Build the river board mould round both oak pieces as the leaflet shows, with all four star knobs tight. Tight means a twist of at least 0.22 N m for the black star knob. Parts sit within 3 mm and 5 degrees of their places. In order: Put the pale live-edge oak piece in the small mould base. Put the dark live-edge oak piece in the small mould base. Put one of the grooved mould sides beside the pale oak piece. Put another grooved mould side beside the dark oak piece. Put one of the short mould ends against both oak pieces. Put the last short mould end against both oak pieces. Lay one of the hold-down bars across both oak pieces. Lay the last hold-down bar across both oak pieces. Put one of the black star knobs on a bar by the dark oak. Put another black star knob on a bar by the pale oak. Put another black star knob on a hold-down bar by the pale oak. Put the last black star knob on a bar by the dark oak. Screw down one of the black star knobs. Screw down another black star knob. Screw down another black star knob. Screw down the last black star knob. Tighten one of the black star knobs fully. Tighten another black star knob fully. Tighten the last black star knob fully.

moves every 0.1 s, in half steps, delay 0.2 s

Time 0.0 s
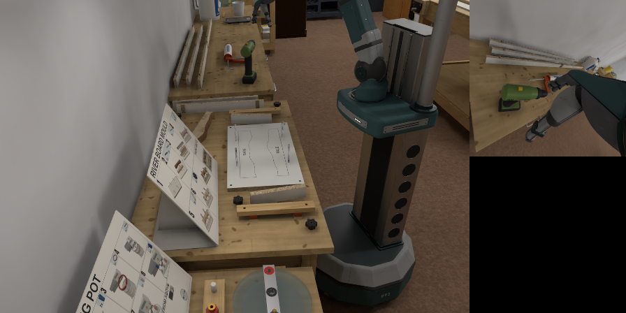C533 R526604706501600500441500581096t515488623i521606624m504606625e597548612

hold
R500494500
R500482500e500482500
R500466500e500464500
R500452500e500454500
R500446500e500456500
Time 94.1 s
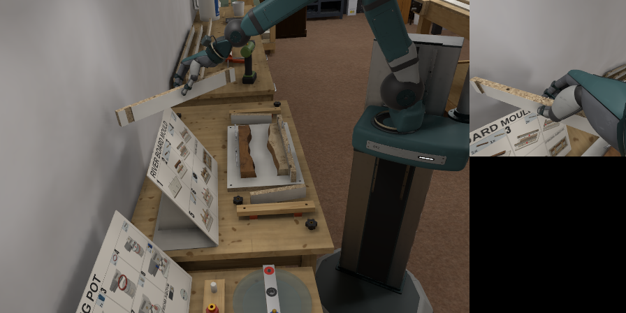C533 R452602498456579457430500571012t515533624i522560625m505560625e578528493

B501500577
B501500573
B501500566
B501500558
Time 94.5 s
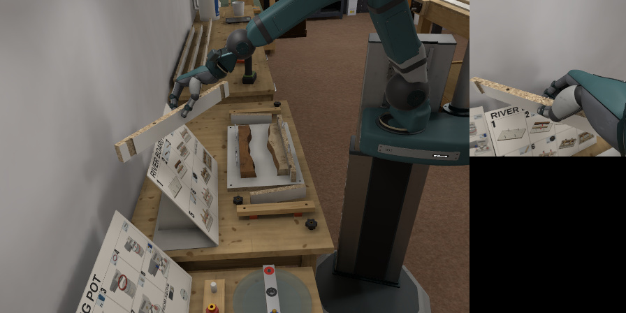C533 R457602461467579448416500554012t515533624i522560625m505560625e581528485

B502499549
R501500502 B502499537
B501499525
R498498501 B500499512
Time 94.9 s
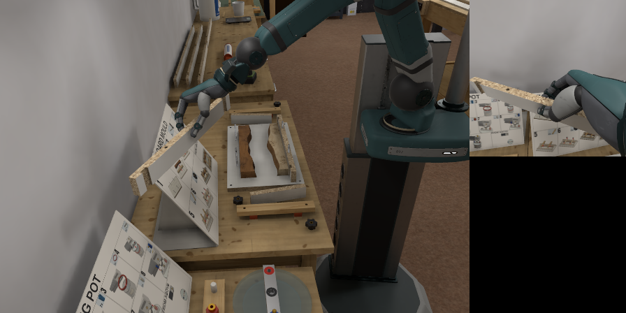C533 R465603437475579444409500541012t515533624i522560625m505560625e584528479

R498498504 B498499503
B494499499
B487499499
B480499498
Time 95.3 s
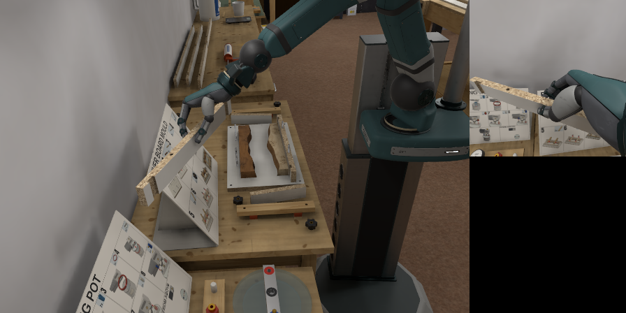C533 R467603434476579443408500538012t515533624i522560625m505560625e585528479

B473500495
B467500493
B462500494
B457501495
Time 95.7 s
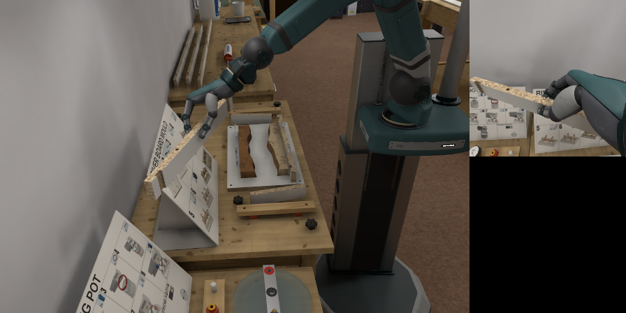C533 R469603443477579443407500537012t515533624i522560625m505560625e586528490

B451501495
R501498502 B446501497
B442501499
B439501500
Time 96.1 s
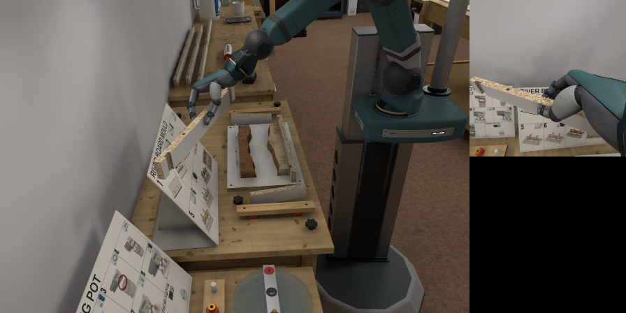C533 R471603462478579443407500536012t515533624i522560625m505560625e587528510

B435501502
B432501504
B429501505
B427501506
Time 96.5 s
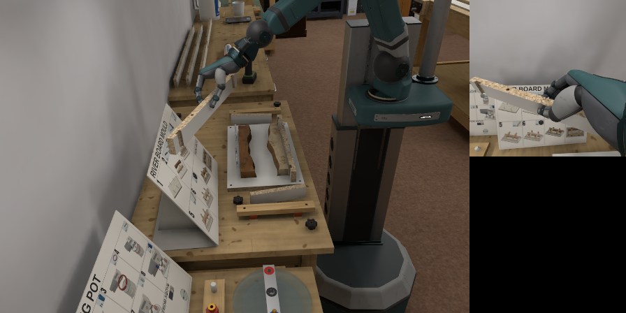C533 R473603488478579442406500535012t515533624i522560625m505560625e589528537

Rt501524491 B426501507
B425501508
B426501509
B426501509
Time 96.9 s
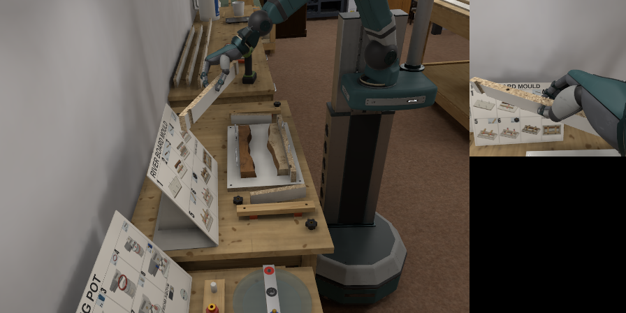C533 R476603517479579442406500534012t514533624i522560625m505560625e591528568

B427501510
B428500510
B430500510
B433500508
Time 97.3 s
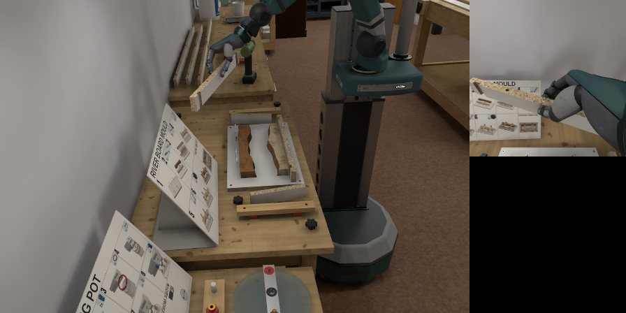C533 R479603546481579442405500532012t514533624i522560625m505560625e593528599

B436500507
B439500507
B443500506
B448500506
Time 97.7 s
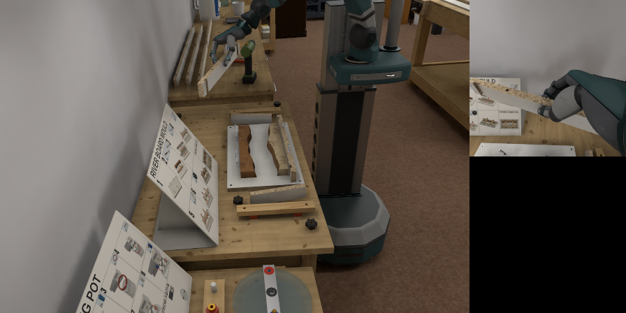C533 R481603570482579441405500530012t514533624i522560625m505560625e594528626

B453500505
B458501504
B464501504
B470500505
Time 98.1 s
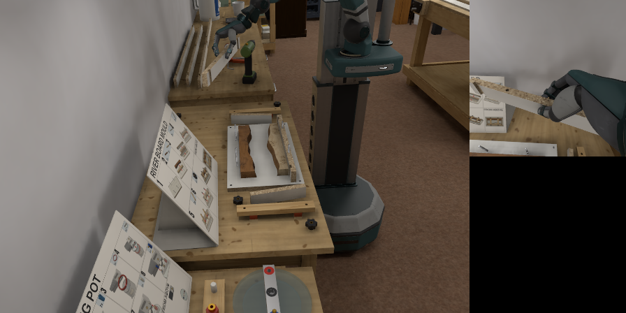C533 R481603589482579441404500529012t514533624i522560625m505560625e594528646

B476500505
B482500503
B488500501
hold
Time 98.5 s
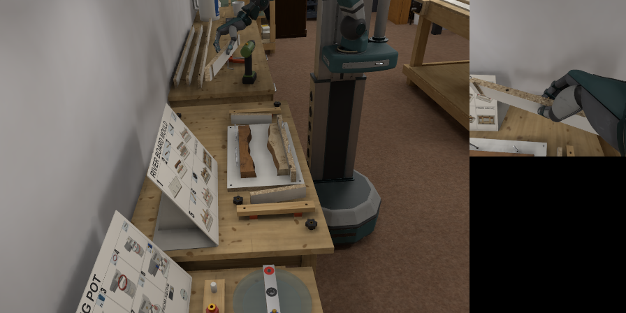C533 R482602599483579441404500527012t514533624i522560625m505560625e594528656

hold
hold
hold
hold
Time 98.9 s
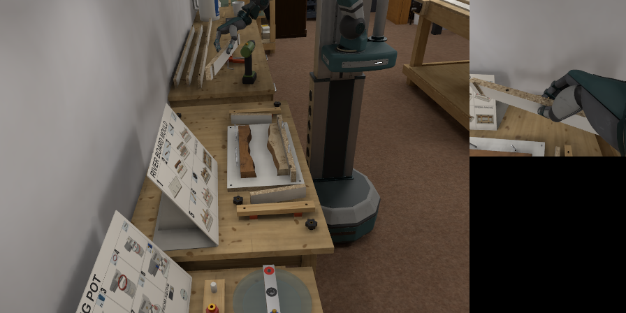C533 R482603599483579441404500527012t514533624i522560625m505560625e594528658

hold
hold
R502512486500498500500
R505528469500494500500
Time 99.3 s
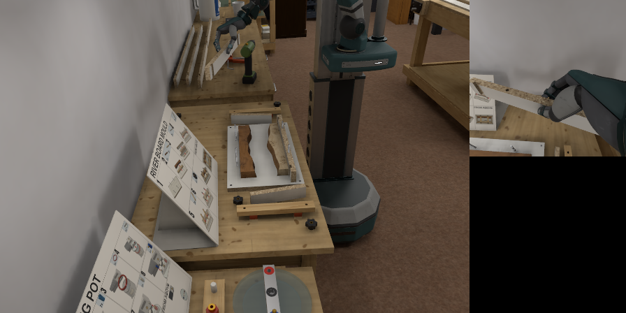C533 R482603600483579441404500527012t514533624i522560625m505560625e594528658

R505548449500492500500
R507560435500488503500
R508570427500488503500
R510572423498488501500
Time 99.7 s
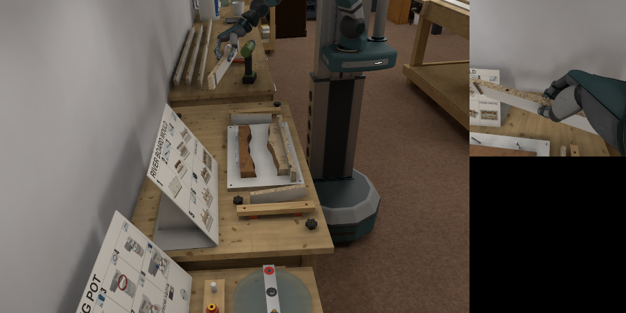C533 R483612590486579440402500522012t514533624i522560625m505560625e589531653

R509572421498488501500
R512572419500486503500
R512572419500486503500
R512574422498488501500
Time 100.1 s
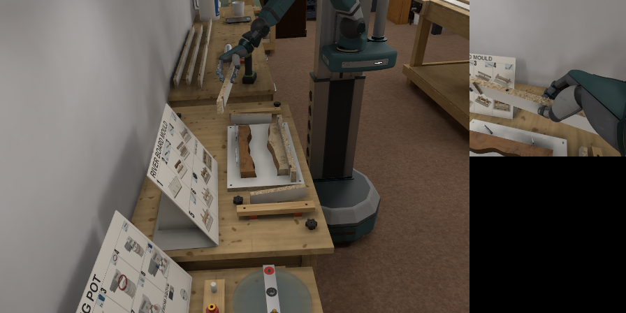C533 R485628573491579439401499512012t514533624i522560625m505560625e580539643

R510574423498488501500
R507572425498490501500
R507570432498490501500
R507564442498492501500
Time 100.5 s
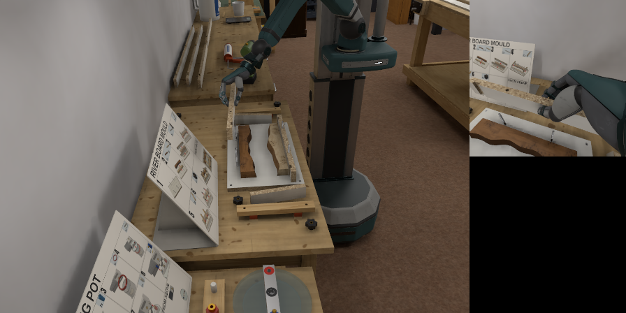C533 R487644557496579438400498503012t514533624i522560625m505560625e573550633

R508550460498494501500
R503536478
R500518490498498501500
R500506497
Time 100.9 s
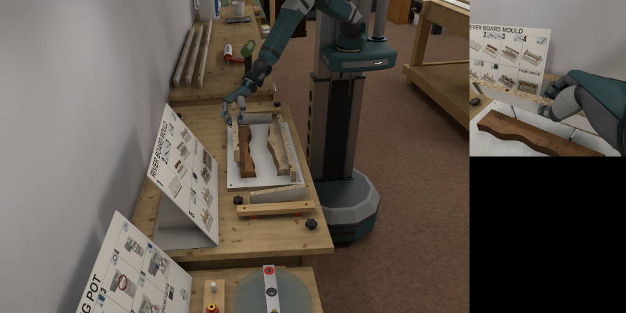C533 R488656548498578438400497499012t514533624i522560625m505560625e570560626

hold
hold
hold
hold
hold
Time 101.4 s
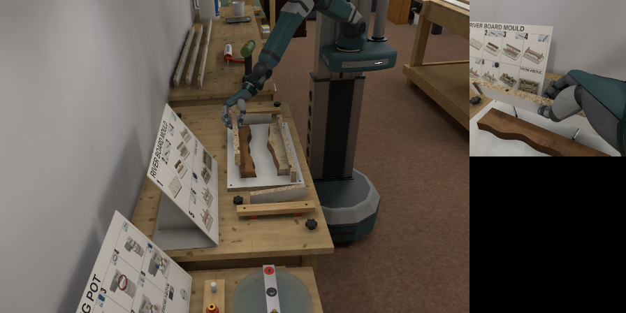C533 R488657547498578438400497499012t514533624i522560625m505560625e569560625

R500498500499500498500t503524491m500486493
R499500498500502497500
hold
R499500498500502497500
hold
R500500497500502497500
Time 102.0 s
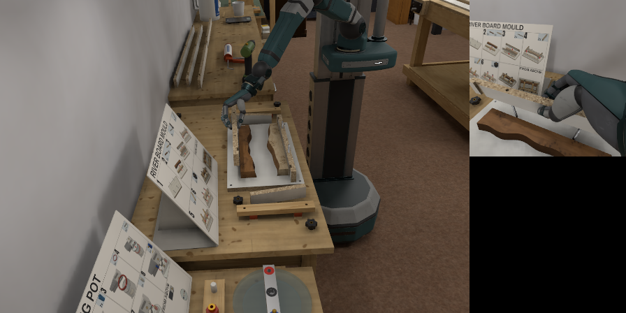C533 R488657547499578438400499500012t514533624i522560625m506560625e569561625

R500502497
R499504498
R500504500
R501506502
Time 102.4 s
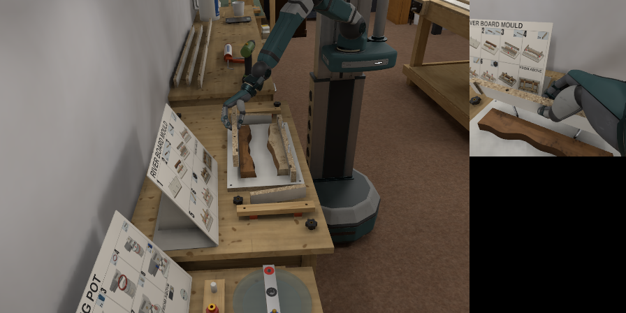C533 R488658546500578438400500500012t514533624i522560625m506560625e569562625

R501508502
R500506500
R500502500
hold
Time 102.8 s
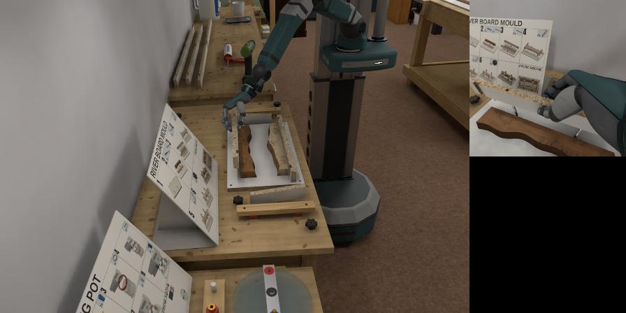C533 R488659547500578438400500500012t514533624i522560625m506560625e568563625

hold
hold
hold
R502498499500500500500
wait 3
R501508502
R501518502
R500526500
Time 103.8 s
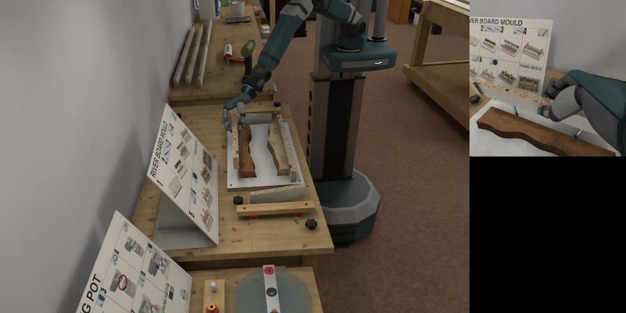C533 R488660546500578437400500500012t514533624i522560625m506560625e568563624

R499530498
R500534500
R501536502
R500532503
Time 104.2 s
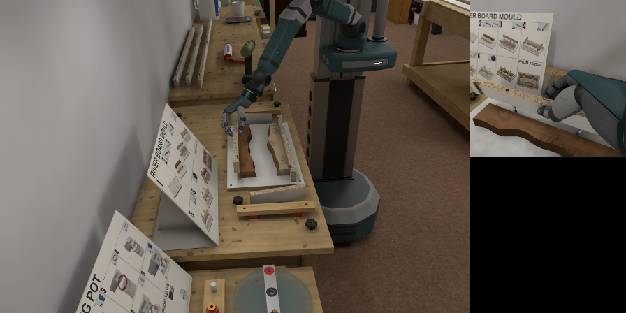C533 R488666546500578438400500500012t514533624i522560625m506560625e566567623

R500528503
R500520500
R500514500
R500512500
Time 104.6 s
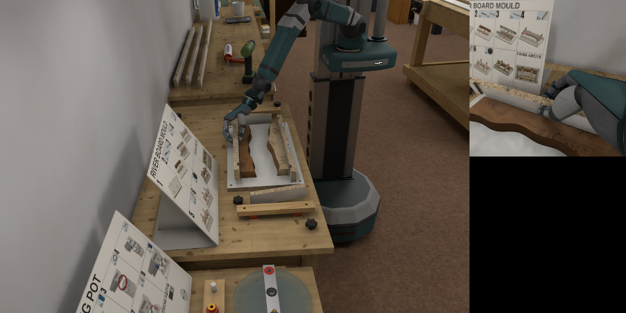C533 R488673547500578438400500500012t514533624i522560625m506560625e565571622

R501512502
hold
hold
R500500500
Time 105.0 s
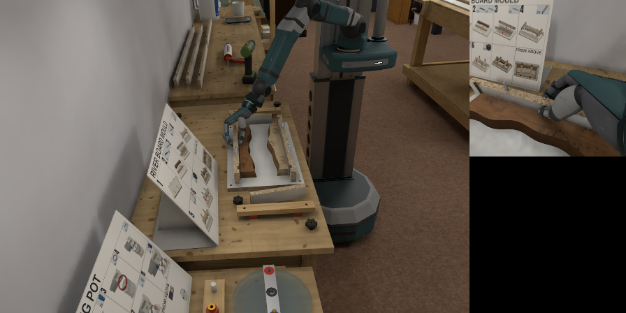C533 R488675546500578438400500500012t514533624i522560625m506560625e564573621

hold
Rt502518494i499490496m500490495
Rt501506499i500496499m500496499
Rt500499500i500501500m500501500
Rt500498500i500502500m499502500
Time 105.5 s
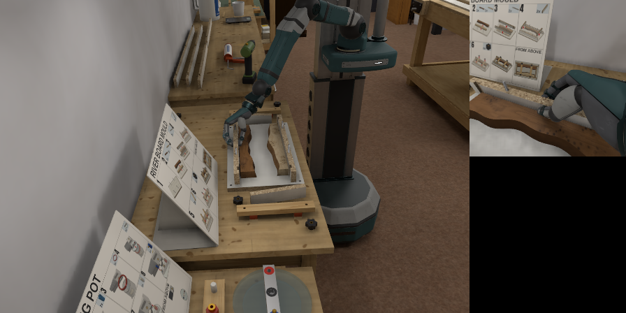C533 R488675546500578438400500500012t515532624i522560625m506560625e564573621

hold
hold
Rt500495500i500506500m500506500
Rt500493500i500507500m501507500
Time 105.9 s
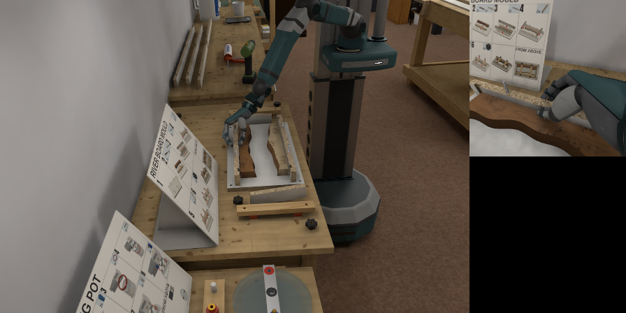C533 R488675546500578438400500500017t515530625i523562625m506562625e564573621

Ri501506500
Rt500497500
R500498500t501500500
R502480499t500501500
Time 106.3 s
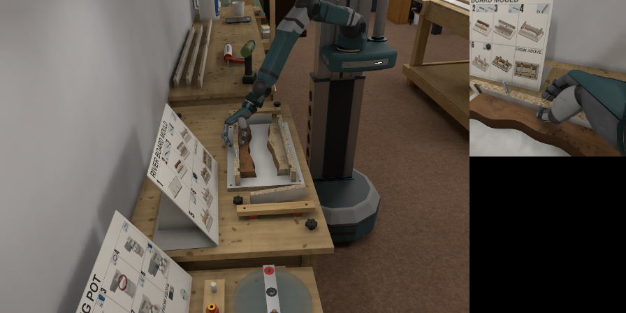C533 R488675546500578438400500500030t515524625i523568625m506568625e564573621

R501456494t501500500i500501500m500501500
R503428488502498499500
R505406476502496499500
R509396468500494500500
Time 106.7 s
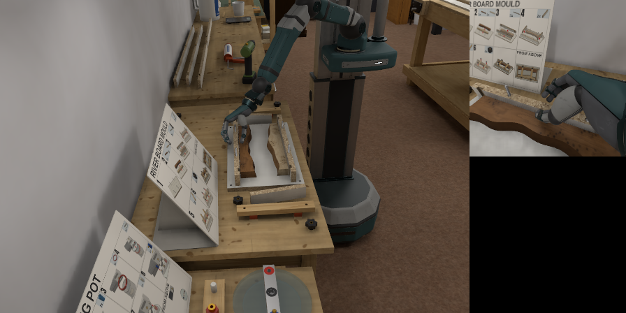C533 R488669546500578437400500500030t515524625i523569625m506569626e567568622

R510396463501494502500
R512396459503492500500
R512396456502492499500
R511394457502494499500
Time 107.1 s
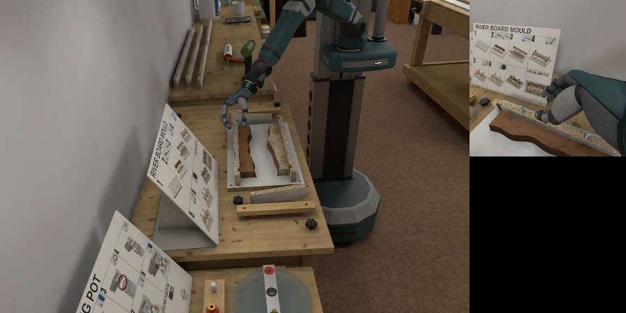C533 R490648539503579438400500496031t516524625i523569625m506570626e573558624

R511394457503492500500
R512396456503492500500
R512398456500494500500
R511402457500494500500
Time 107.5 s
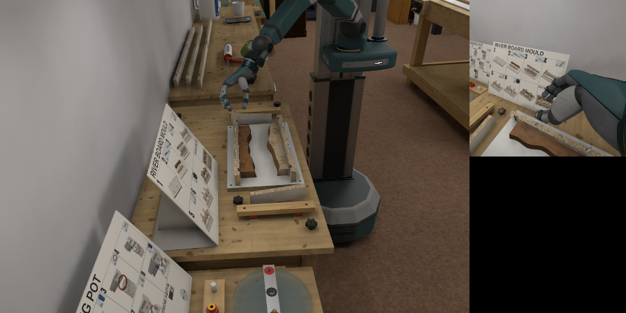C533 R492625530506580440400500491031t516524625i523569625m506570626e577553624

R510414463501494502500
R507434472
R506454481500496500500
R504476489
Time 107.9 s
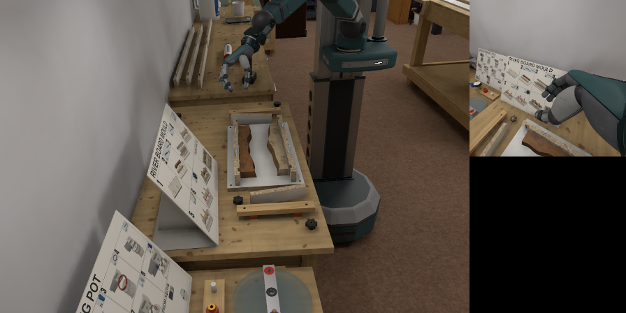C533 R494606522508580441401500486031t516524625i523569625m506570626e579553623

hold
R502500499500500500500
hold
R500500500
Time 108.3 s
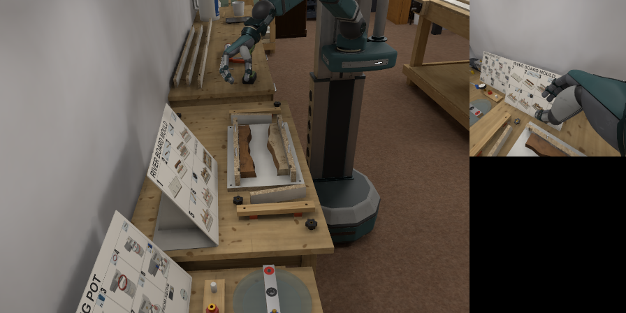C533 R495601520509580441401500485031t516524625i523569625m506570626e579553622

B502500501
B507500501
B512500500
B517500499
B521500500
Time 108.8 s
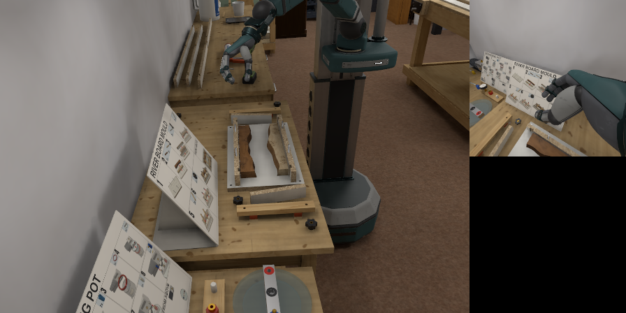C533 R496601517509580441401500485031t516524625i523569625m506570626e579553620

B526500500
B531500500
B536500499
B540500500
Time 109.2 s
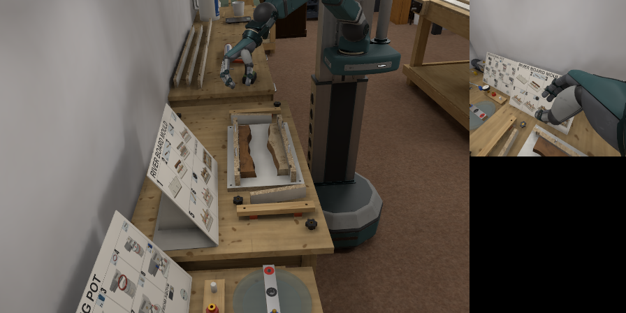C533 R496601507509580441401500485031t516524625i523569625m506570626e580553609

B544500500
B547500500
B551500500
B555500500
